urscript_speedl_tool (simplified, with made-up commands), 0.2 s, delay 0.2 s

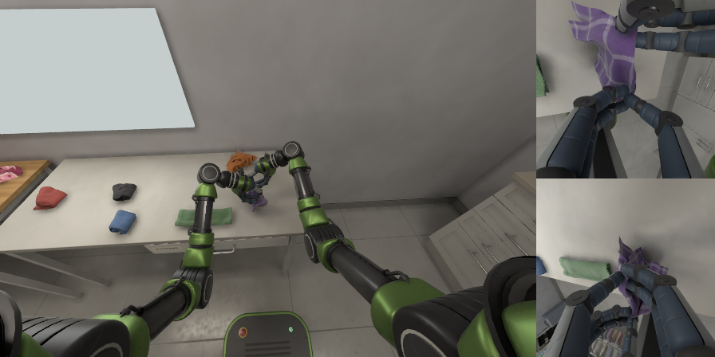R -55 655 540, -41 91 -4, 91 41 5, 0, tips 0 -10 144, 12 2 146, -12 2 147. L -54 655 456, 40 91 8, 91 -41 4, 0, tips 0 6 144, 12 -4 147, -12 -1 145. Base. Head -3 49. Camera 1600, 0 75 66, 100 0 0

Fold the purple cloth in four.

right: speedl(in_tool([-0.001, 0.059, 0.015, 0.14, -0.02, 0.00]), a=5)
right: rq_move(255)
right: set_thumb([0.000, 0.000, 0.000])
right: set_index([0.000, 0.000, 0.000])
right: set_middle([0.000, 0.000, 0.000])
left: speedl(in_tool([-0.004, 0.029, 0.055, 0.17, 0.02, 0.02]), a=5)
left: rq_move(255)
left: set_thumb([0.000, 0.000, 0.000])
left: set_index([0.000, 0.000, 0.000])
left: set_middle([0.000, 0.000, 0.000])
set_base([0.000, 0.000, 0.00])
set_head([0.00, 0.00])
